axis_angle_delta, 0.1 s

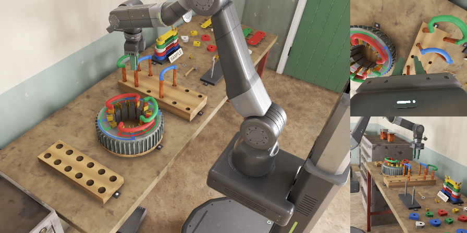R 624 -57 185, 0 0 -100, 44 -90 0, 27. Base. Camera -65 776 891, 37 -64 -67, -84 -54 5

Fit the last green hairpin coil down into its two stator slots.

position: 5.3 -3.3 0.0; rotation: -0.02 -0.01 1.00 25.0
base: 0.0 0.0 0.0
